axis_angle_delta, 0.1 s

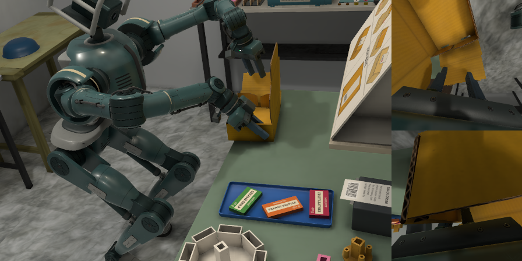R 597 -80 768, 70 8 -71, -11 99 1, 18. L 518 149 853, 23 15 -96, -85 52 -12, 44. Base. Camera 907 -1183 1529, -37 76 -53, 92 36 -14

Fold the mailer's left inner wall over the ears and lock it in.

right rotation: 0.46 -0.86 0.23 0.1; gripper: 1.5
left position: -0.3 1.1 0.3; rotation: 0.34 -0.29 -0.89 8.9
